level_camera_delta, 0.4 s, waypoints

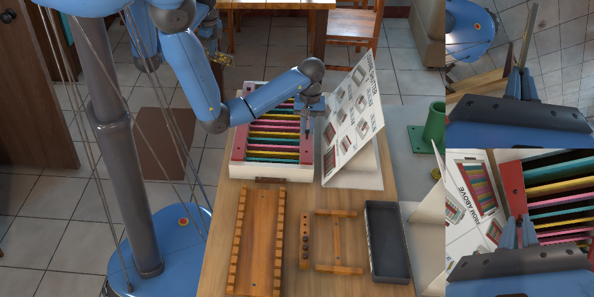R 220 993 1197, 0 100 -1, -99 0 13, 14. L -93 973 1688, 4 100 4, 59 -6 81, 7. Base. Camera 1118, -4 66 75, 100 6 0

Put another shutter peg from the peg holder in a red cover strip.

R510500590500500500486 L500500500500500500493 B500500500
